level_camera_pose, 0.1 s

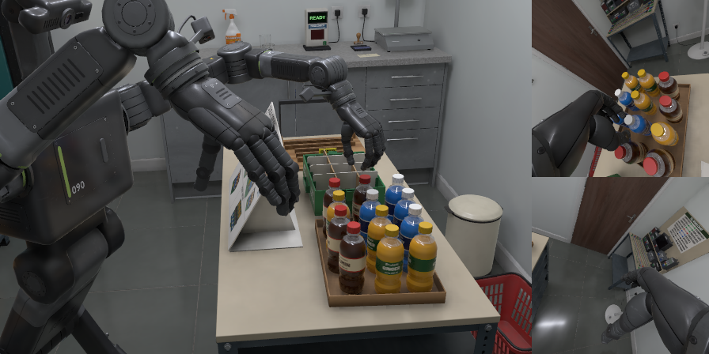R -36 273 545, 0 100 1, 92 0 -39, 96, tips 15 -12 123, 21 106 124, 4 106 125, -13 107 122, -28 104 102. L 198 489 1097, 0 100 1, -72 -1 69, 23, tips 15 -28 124, 21 -66 125, 3 -65 125, -13 -66 122, -28 -68 109. Base. Camera 731, -2 43 90, 100 4 0
R491568386500600501592500461096t500500500i500500500m500500500r500500500l500500500 L550622524500600501428499569023t500500500i500500500m500500500r500500500l500500500 B500500500

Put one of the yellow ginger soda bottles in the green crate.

R491568386500600500592500461096 B510481501
